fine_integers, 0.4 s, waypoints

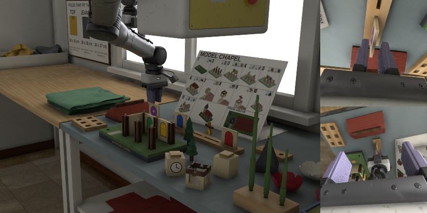R 640 -200 309, 0 0 -100, 0 -100 0, 94. L 464 -191 92, 0 0 -100, 0 100 0, 20. Base. Camera -730 705 459, 76 -59 -26, -61 -79 1
63963,-19974,30866,31412,-1,-4,9400,46420,-19092,9207,8,-31370,-52,2038,0,0,0

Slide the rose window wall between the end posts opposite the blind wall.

63999,-19980,30905,31411,-1,0,9400,46435,-19012,5082,-97,-31401,-34,1975,17,2,0
